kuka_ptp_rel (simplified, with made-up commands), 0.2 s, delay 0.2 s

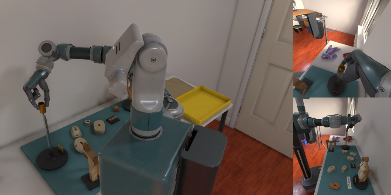R joints 101 45 -101 69 143 -80 -39, 562 -147 311, -42 19 -89, 38 92 1, 10, tips 15 29 124, 15 62 125, 7 45 62, -10 42 56, -22 42 50. Torso joints 727. Base. Camera -131 436 891, 33 -78 -54, -90 -42 5

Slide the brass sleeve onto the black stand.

PTP_REL {A1 -0.58, A2 -0.04, A3 0.08, A4 -0.21, A5 -0.17, A6 0.20, A7 -0.42}
GRIP(0.0)
